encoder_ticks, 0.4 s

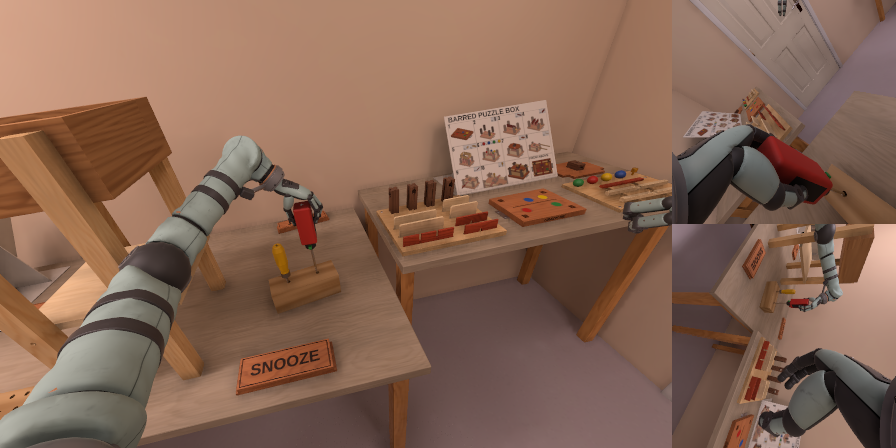R joints 86 65 -45 97 107 -66 -35, 634 -146 1074, 70 0 -71, 0 100 0, 42, tips 13 12 104, 18 66 105, 3 66 105. L joints 69 68 -22 54 131 -107 -21, 617 441 969, 2 -1 -100, -60 80 -2, 37, tips 13 -15 104, 18 -64 105, 3 -65 105. Torso joints 168. Base. Head 32 21. Camera 195 50 1304, 69 49 -53, 51 -85 -12
3031,2789,1539,3150,3268,1301,1647,42,13,12,104,18,66,105,3,66,105,2833,2821,1799,2659,3538,831,1809,37,13,-15,104,18,-64,105,3,-65,105,168,0,0,2048,2408,2290

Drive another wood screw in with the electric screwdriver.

3030,2790,1539,3151,3267,1301,1647,42,13,12,104,18,66,105,3,66,105,2855,2825,1794,2650,3547,811,1823,22,14,-33,100,18,-51,103,3,-57,104,169,0,0,2048,2407,2291
